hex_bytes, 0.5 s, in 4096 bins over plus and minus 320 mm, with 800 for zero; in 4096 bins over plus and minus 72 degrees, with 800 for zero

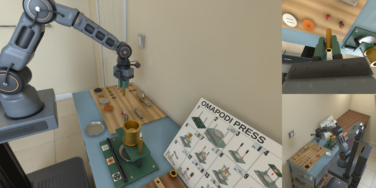R -77 356 715, 0 100 0, 82 1 -57, 15. Base. Camera 557, 2 49 87, 100 -5 0

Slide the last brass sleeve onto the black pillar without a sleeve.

5CDA046CF8027FE9B9EB5800800800
